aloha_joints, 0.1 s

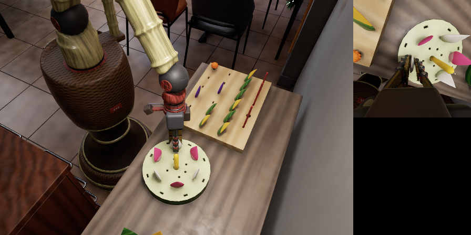R joints -6 14 32 98 -13 30 -33, 587 27 882, 12 -10 -99, 76 -63 16, 16. Torso joints 198. Base. Camera 935 -266 1640, -46 39 -80, 66 75 -1
[-0.104, 0.245, 0.566, 1.707, -0.235, 0.517, -0.573, 0.12, 0.198, 0.000, 0.000, 0.000]

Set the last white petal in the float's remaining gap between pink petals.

[-0.103, 0.246, 0.565, 1.706, -0.233, 0.517, -0.575, 0.14, 0.198, 0.000, 0.000, 0.000]
